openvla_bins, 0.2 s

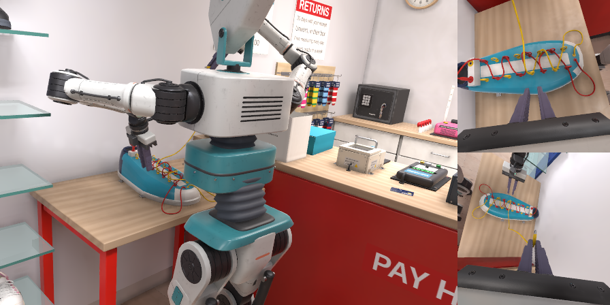R -73 -370 1606, -62 72 30, -60 -69 41, 7. L -321 52 1468, 3 81 59, 71 40 -58, 20. Base. Camera 1357, 10 -96 -26

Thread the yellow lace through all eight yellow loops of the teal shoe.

124 163 138 120 130 121 1 128 128 128 128 128 128 41 128 128 128
